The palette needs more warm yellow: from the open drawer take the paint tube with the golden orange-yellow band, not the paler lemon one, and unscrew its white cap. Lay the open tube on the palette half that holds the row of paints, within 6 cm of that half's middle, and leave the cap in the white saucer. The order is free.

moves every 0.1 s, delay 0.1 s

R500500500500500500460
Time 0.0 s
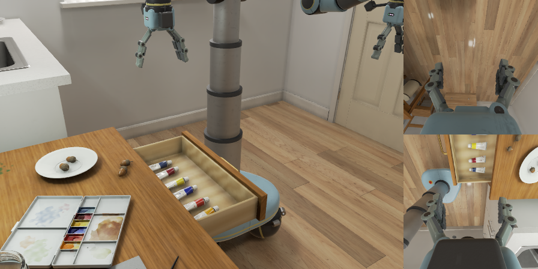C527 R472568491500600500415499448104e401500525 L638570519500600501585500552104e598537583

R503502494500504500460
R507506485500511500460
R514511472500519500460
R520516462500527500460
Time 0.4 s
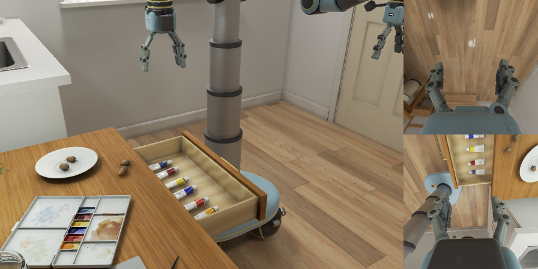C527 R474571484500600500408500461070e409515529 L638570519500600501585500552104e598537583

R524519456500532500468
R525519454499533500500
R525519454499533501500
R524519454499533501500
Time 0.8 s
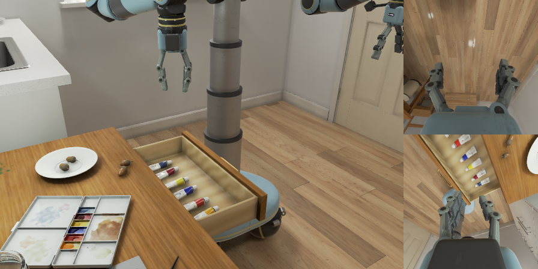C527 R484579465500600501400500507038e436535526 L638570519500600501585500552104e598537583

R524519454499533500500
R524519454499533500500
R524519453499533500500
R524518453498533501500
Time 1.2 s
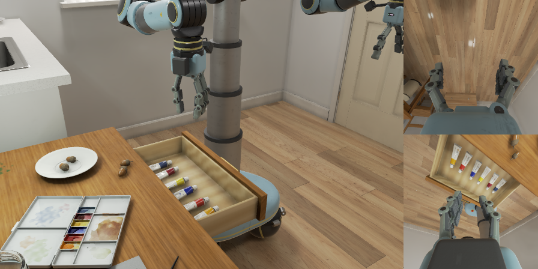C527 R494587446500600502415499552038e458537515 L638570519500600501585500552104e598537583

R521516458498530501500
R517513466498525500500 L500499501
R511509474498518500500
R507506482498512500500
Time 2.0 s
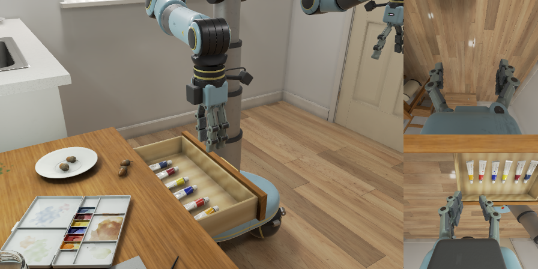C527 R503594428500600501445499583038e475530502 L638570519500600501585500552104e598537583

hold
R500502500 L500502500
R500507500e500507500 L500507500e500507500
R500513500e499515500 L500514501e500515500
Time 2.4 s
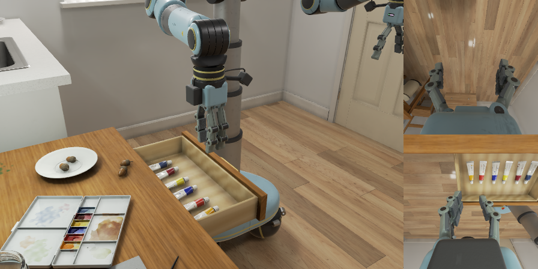C527 R503596428500600500444500583038e475530502 L638571519500600501585500552104e598538583

R500520501e499521500 L500521501e500521500
R500525500e500522500 L500525500e499522501
R500525500e500522500 L499525500e499522500
R499523500e500522500 L499523500e499522500
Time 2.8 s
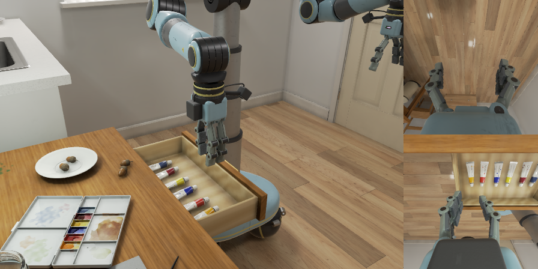C527 R503606428500600500444500583038e475540502 L638582519499600501585500552104e598548583

R499521500e499522500 L500521501e500522500
R500521501e499522500 L500521501e500522500
R500520501e500522500 L500520500e500521500
R500520501e500522500 L500520500e500521499
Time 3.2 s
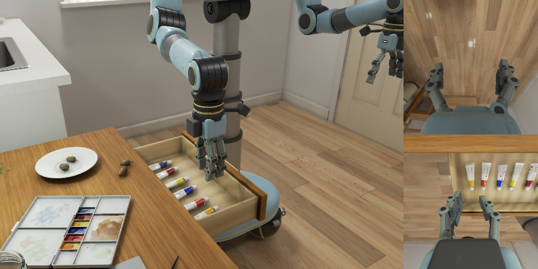C527 R503615428500600500444500583038e475549502 L638591519500600501585500552104e598557583

R500519500e499522500 L500519500e501521499
R500520500e499522500 L500520501e500522500
R500521500e499522500 L500520500e500522500
R500520500e499522500 L500520500e500522499
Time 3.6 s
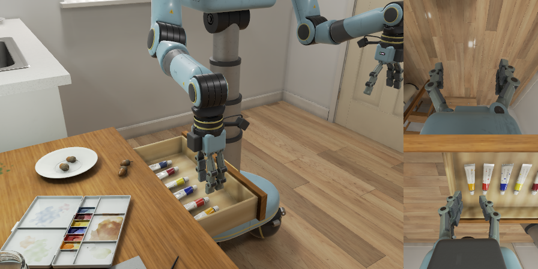C527 R503624428500600500444500583038e475558502 L638600519500600501585500552104e598566583

R500516500e498522500 L500517500e501521499
R500510500e498520500 L500511500e501518498
hold
hold
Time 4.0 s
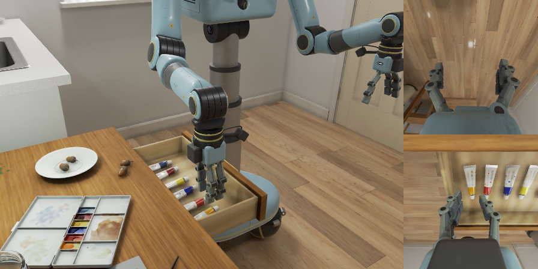C527 R503629428500600500445500583038e474566502 L638605519500600501585500552104e598573582

hold
hold
hold
R499506501500498500500
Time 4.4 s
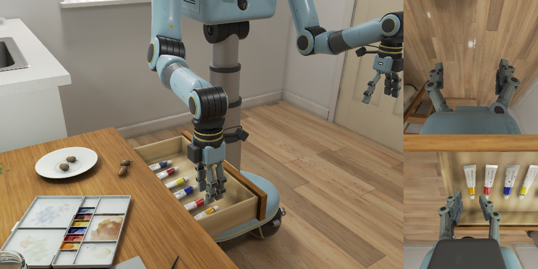C527 R503629428500600500444500583038e474566502 L638605519500600501585500552104e598573582

R499513501500496500500
R499522501500494500500
R499527501500492500500
R499525501
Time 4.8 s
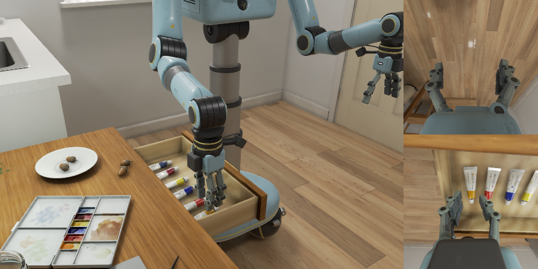C527 R502637428500600501438499578038e476565502 L638605519500600501585500552104e598573582

R499518501499498500500
R499512500
R499510501
R500506500
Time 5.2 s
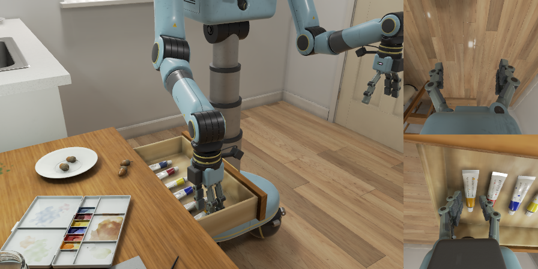C527 R502643429500600500436500577038e478565501 L638605519500600501585500552104e598573582

R500504500
R500502500
hold
hold
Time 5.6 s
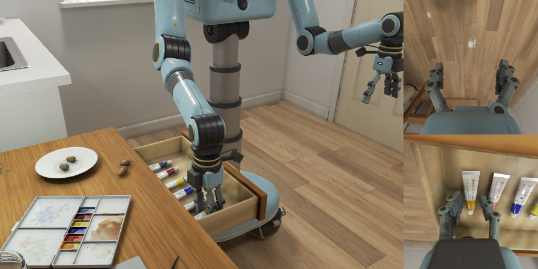C527 R502645429500600500436500577038e478565501 L638605519500600501585500552104e598573582

R501499500500500500482
hold
hold
hold
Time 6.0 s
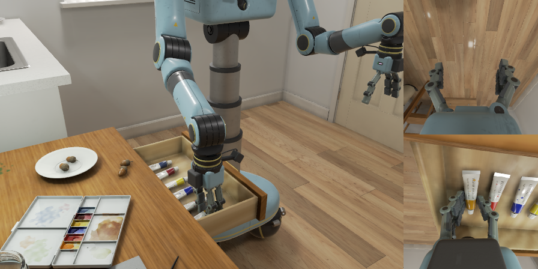C527 R502645429500600500436500577023e478564501 L638605519500600501585500552104e598573582

hold
hold
R499499500500500500496
hold
hold
R500500501
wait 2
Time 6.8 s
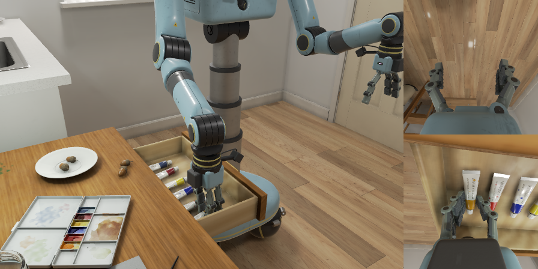C527 R502645429500600500436500577023e478565501 L638605519500600501585500552104e598573582

hold
R500488500 L494498495498503503460
R500475500 L488497488495506506460
R500460499 L480496480493509509460
R500451501500498500500 L475496475491511511460
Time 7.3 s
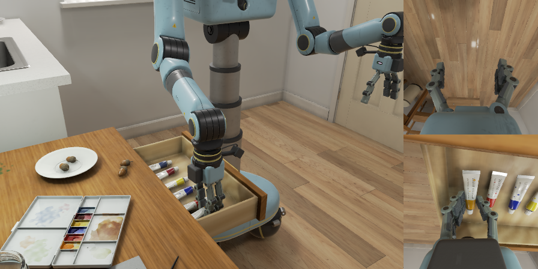C527 R502638429500600500436500577023e475566503 L634604515494600497588507547089e598572581

R506447502500491499500 L472495474489511513460
R515451504499482498500 L471494474488510513461
R525461506496469497500 L471494475488509513500
R533475510494458497500 L471494476488509513500
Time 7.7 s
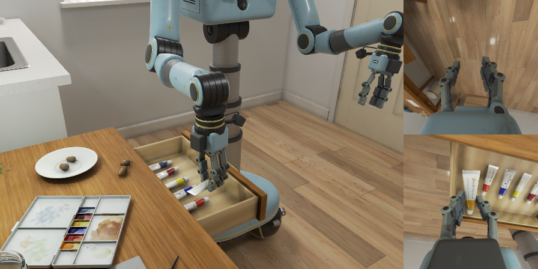C527 R507617429502600497423503564023e474567504 L622602504474595484591530530033e597571578

R537484512493453497500 L471494477488508514500
R538487512491452497500 L471494477487507514500
R537488512490453497500 L472494478487506513500
R536489513489454497500 L472494479487505513500
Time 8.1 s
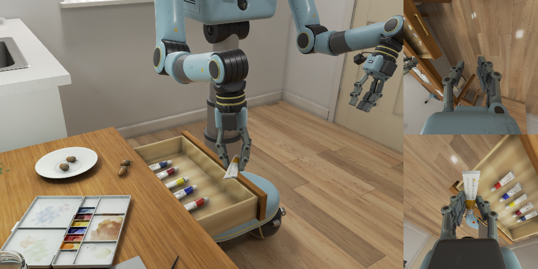C527 R522610434511599490401511500023e480570509 L610600495454584473585551513030e596570576

R535488513488454498500 L473493479487504514500
R534488514487454499500 L474493479488503514500
R533488514485455500500 L476493480488502513500
R532488514484456500500 L477493481487501513500
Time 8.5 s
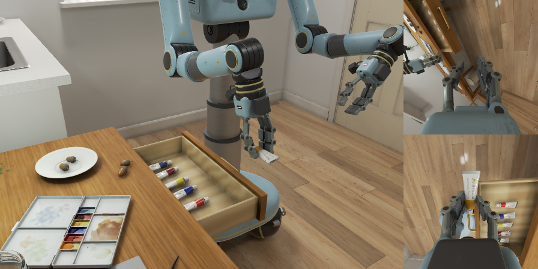C527 R537605439522596483423506436023e487573516 L599597486437568463574567498030e595570575

R531488515483456501500 L479493482488500514500
R531488515481457501500 L481493482488499514500
R530488515480458502500 L482493481488498514500
R527487515479458502500 L484493482488498514500
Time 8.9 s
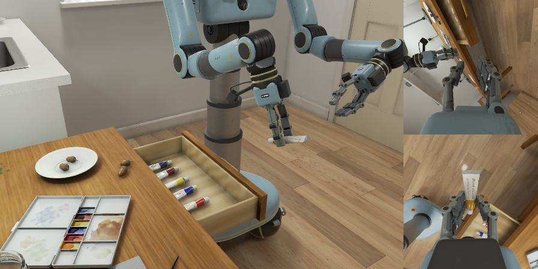C527 R551600445533591476476484404023e494576524 L590594478425547452559579485030e593570574

R526487515477459503500 L487493483489497514500
R524488514477461503500 L489493484490496513500
R519490511480468504500 L492494486492495511500
R514491508484476503500 L495496489494496509500
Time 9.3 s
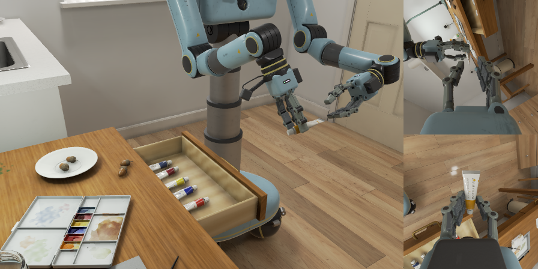C527 R561595451544585470532454417023e499577532 L584592470421523444543586475030e592569572

R509495506489484502500 L498497493496497506500
R505496504493490501500 L499498497498498503500
R502497502496495500500 L499499499499499501500
hold
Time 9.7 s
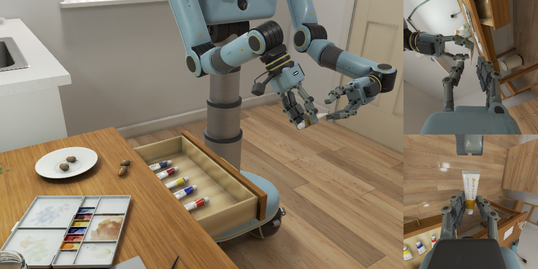C527 R565593453548581468550444434023e500577535 L583591468421515440538588472030e592568572

hold
R500500500
hold
hold
L495500497499500500494
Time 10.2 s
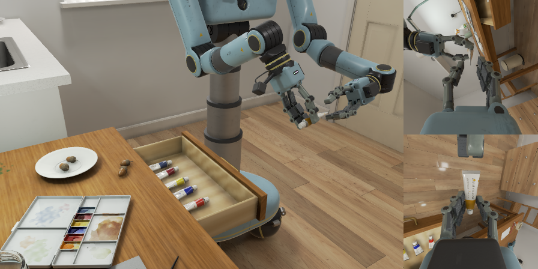C527 R565593453549581467550444434023e500577535 L583591467422514440538588472030e592568572

L489501493
L483502488500501500500
L481502486
L483502488
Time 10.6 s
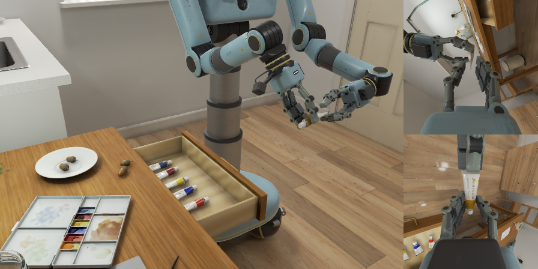C527 R565593453549581467550444434023e500577535 L577591463421514440537588471024e590566568

L488502492
L492501495
L495501496
hold
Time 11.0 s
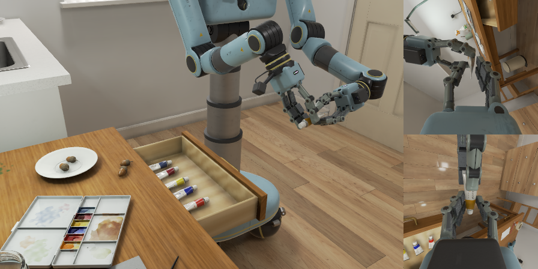C527 R565593453549581467550444434023e500577535 L573592460421514440537588471024e588564565

hold
hold
L500499500499500500485
hold
hold
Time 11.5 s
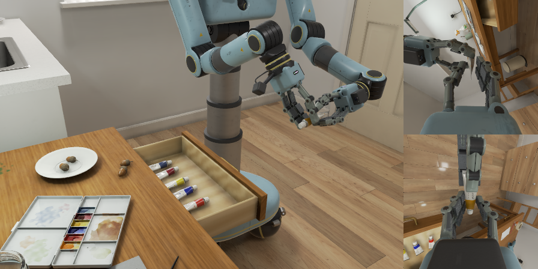C527 R565593453549581467550444434023e500577535 L573592460421513440537588470017e588564565

hold
hold
L500499501500500499497
hold
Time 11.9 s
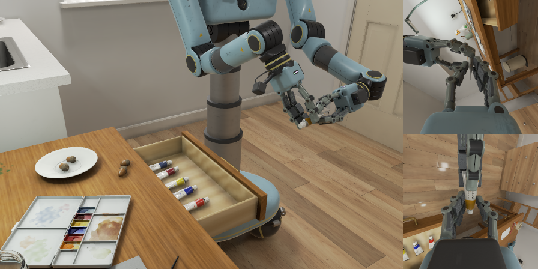C527 R565593453549581467550444434023e500577535 L573592460421514440538588470011e588564565

R500500500500500501500 L500499501500500500500
hold
hold
R499500500500500500515
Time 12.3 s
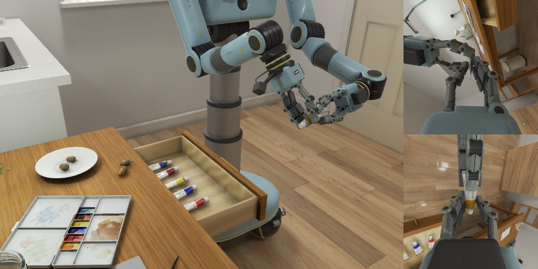C527 R565593453548581468550444434023e500577535 L573592460421514440538588471010e588564565

hold
hold
L500500500
R500498501
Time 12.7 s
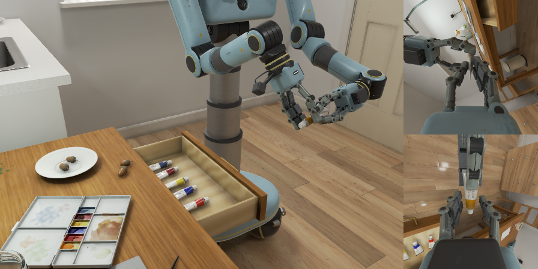C527 R565593453548581468550444434038e500577535 L573592460421514440538588470010e588564565

R494491504
R487483506502502499500 L500499501499500500500
R481477507510511493500 L500499503495501498500
R478477507519520486500 L499499505490502496500
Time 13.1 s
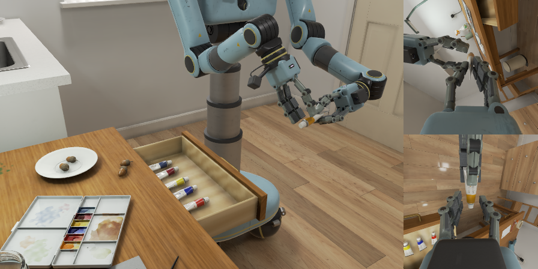C527 R560587455550581469543446428038e496578534 L573592460421513440538586468010e588565565

R481482507526526482500 L499499506487503495500
R486487506530529482490 L500499507486503494500
R489490506532529483500 L501499507485503494500
R491492505533528484500 L500499507485502495500
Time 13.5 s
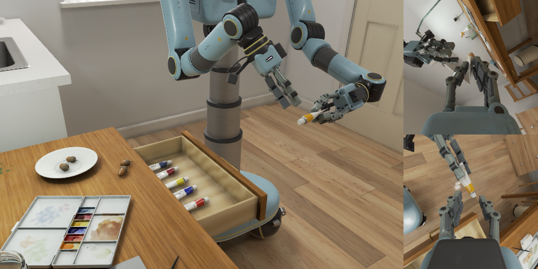C527 R554581458560577479497475403028e483579527 L573592463419507442543575449010e589565567

R492493505534527485500 L499498507485502495500
R493494505535527487500 L499498507485502495500
R494494505536526488500 L500498507485502495500
R494495505537525489500 L500499507485501495500
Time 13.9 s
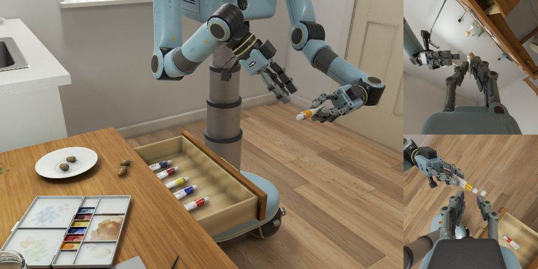C527 R551579460569572491459528413028e471577522 L573591466418500443547558433010e589566568

R494495505537525491500 L500499507485501495500
R495496505538524493500 L500499507486501495500
R497496505539523494500 L500498507486501495500
R497496504540522495500 L500499507485500495500
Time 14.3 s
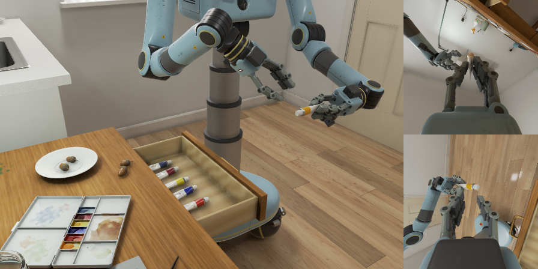C527 R549577462576565503441570460028e463575518 L573591469417494444549539422010e590567569

R496497504540521497500 L500499507485500495500
R497497504541520499500 L500499507485500495500
R498498505541520500500 L500498507485500495500
R498498504542519501500 L500498507485500496500
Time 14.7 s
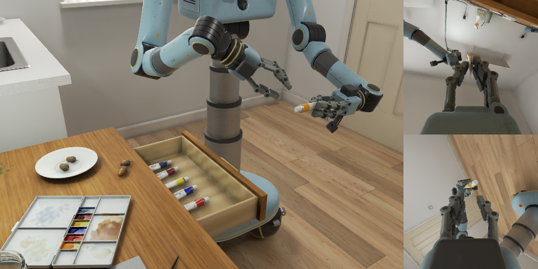C527 R548576464581557515441577525028e459573516 L573591471417488446552517416010e591567569

R498499504542517503500 L499499507485500496500
R499499504542516504500 L499499506485499496500
R500500504542515506500 L500499506485499495500
R500500504543514507500 L500498507485498496500
